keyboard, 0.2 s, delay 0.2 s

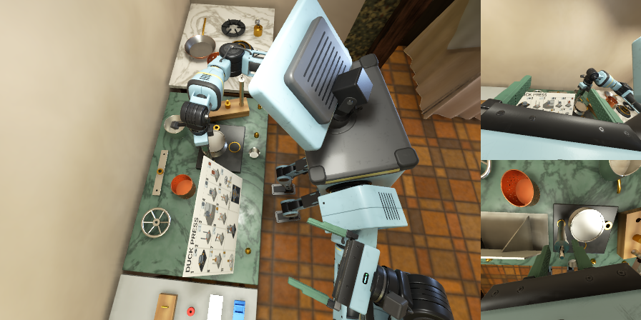R -147 792 392, 0 100 0, -17 0 99, 42. L 126 472 -6, -90 15 40, 39 -8 92, 110. Base. Camera 1801, 0 93 37, 100 0 0

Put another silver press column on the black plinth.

R> d10 r19 w22 q7
